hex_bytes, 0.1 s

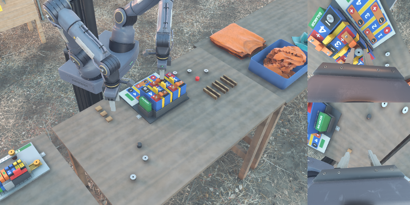R -176 997 951, 1 100 0, -17 0 -99, 57. L 46 1061 1223, 0 100 0, 9 0 100, 26. Base. Camera 1213, 0 72 69, 100 0 0

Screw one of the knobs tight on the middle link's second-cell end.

8008008008008008007B8800800800800802AAEFF6800800800
